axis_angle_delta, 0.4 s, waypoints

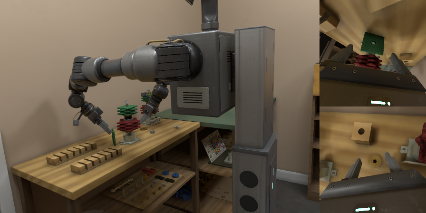R 587 -242 58, 54 19 -82, 33 -95 0, 68. L 586 54 88, -37 -49 -79, 80 -61 0, 110. Base. Camera -313 910 418, 55 -82 -19, -84 -55 -6

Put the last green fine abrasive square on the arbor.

right position: 0.0 0.0 0.0
left position: -0.8 -1.3 -4.4; rotation: 0.21 -0.21 -0.95 1.9
base: 0.0 0.0 0.0
